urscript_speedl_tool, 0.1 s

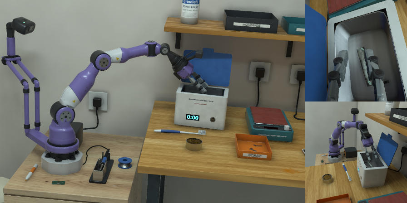R 225 542 1852, 75 66 1, -24 27 -93, 27. Camera 1432, 2 31 95, 100 -6 0

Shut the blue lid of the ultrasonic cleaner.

speedl(in_tool([-0.051, -0.032, -0.213, -0.11, 0.24, 1.13]), a=5)
rq_move(171)
